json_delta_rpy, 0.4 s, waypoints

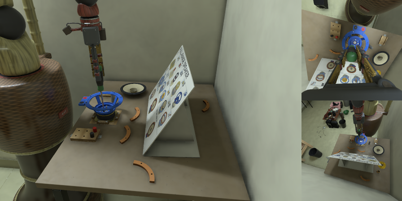R 397 10 211, 1 1 -100, -46 89 1, 31. Camera 828 -681 539, -26 83 -49, 95 30 -1

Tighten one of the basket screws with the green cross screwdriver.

{"arm": {"position": {"x": -1.8, "y": 1.2, "z": -1.5}, "rotation": {"roll": 0.8, "pitch": 0.5, "yaw": -58.2}, "grip": 0.16}}
